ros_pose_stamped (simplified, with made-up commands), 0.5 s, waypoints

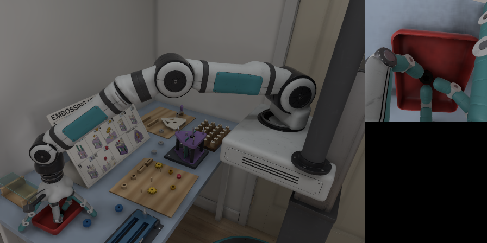R 566 489 14, 0 0 -100, 79 -62 0, 22, tips 0 -20 132, 105 -34 136, 12 15 133, -11 15 133, -100 -33 139. Base. Camera -65 792 686, 47 -75 -46, -83 -55 5
pose: {position: {x: 0.5663, y: 0.4887, z: 0.0139}, orientation: {x: -0.899, y: -0.438, z: 0.000, w: 0.002}}
gripper: {position: 0.0221}
thumb: {thumb_x: 0.0000, thumb_y: -0.0197, thumb_z: 0.1324}
index: {index_x: 0.1049, index_y: -0.0340, index_z: 0.1363}
middle: {middle_x: 0.0116, middle_y: 0.0149, middle_z: 0.1329}
ring: {ring_x: -0.0107, ring_y: 0.0152, ring_z: 0.1327}
little: {little_x: -0.0997, little_y: -0.0326, little_z: 0.1394}
base: {forward: 0.0000, left: 0.0000, turn_left: 0.000}

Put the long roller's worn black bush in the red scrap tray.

pose: {position: {x: 0.5663, y: 0.4887, z: 0.0439}, orientation: {x: -0.899, y: -0.438, z: 0.000, w: 0.002}}
gripper: {position: 0.0253}
thumb: {thumb_x: 0.0000, thumb_y: -0.0204, thumb_z: 0.1324}
index: {index_x: 0.1095, index_y: -0.0359, index_z: 0.1318}
middle: {middle_x: 0.0125, middle_y: 0.0170, middle_z: 0.1330}
ring: {ring_x: -0.0126, ring_y: 0.0172, ring_z: 0.1329}
little: {little_x: -0.1120, little_y: -0.0367, little_z: 0.1296}
base: {forward: 0.0000, left: -0.0001, turn_left: 0.000}
